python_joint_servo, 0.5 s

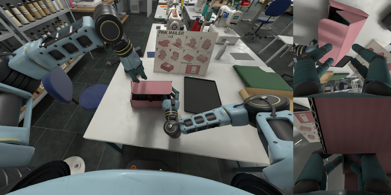R joints 75 34 -122 122 -33 -101 29, 498 -101 917, 100 -1 5, 0 100 6, 0, tips 18 -5 130, 19 7 130, -19 7 130, -19 -5 130. L joints 94 38 -73 108 90 -86 -93, 476 55 1040, 25 -29 -92, 94 31 16, 40, tips 19 28 131, 19 -28 131, -19 -27 131, -19 28 131. Torso joints 639. Base. Head 3 53. Camera 127 5 1330, 60 3 -80, 6 -100 0
right.servo_j([1.316, 0.591, -2.134, 2.133, -0.574, -1.755, 0.504])
right.gripper.move(0.000)
right.move_thumb(0.018, -0.005, 0.130)
right.move_index(0.019, 0.007, 0.130)
right.move_middle(-0.019, 0.007, 0.130)
right.move_ring(-0.019, -0.005, 0.130)
left.servo_j([1.636, 0.664, -1.277, 1.885, 1.579, -1.508, -1.615])
left.gripper.move(0.040)
left.move_thumb(0.019, 0.028, 0.131)
left.move_index(0.019, -0.028, 0.131)
left.move_middle(-0.019, -0.027, 0.131)
left.move_ring(-0.019, 0.028, 0.131)
torso.move(0.639)
base.move(0.000, 0.000, 0.000)
head.move(0.056, 0.924)

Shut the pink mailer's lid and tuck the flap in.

right.servo_j([1.314, 0.591, -2.133, 2.131, -0.574, -1.754, 0.508])
right.move_thumb(0.019, 0.022, 0.112)
right.move_index(0.019, -0.031, 0.097)
right.move_middle(-0.019, -0.031, 0.096)
right.move_ring(-0.019, 0.031, 0.102)
left.servo_j([1.631, 0.276, -1.390, 1.554, 1.568, -1.504, -1.775])
left.move_middle(-0.019, -0.029, 0.131)
head.move(0.057, 0.921)
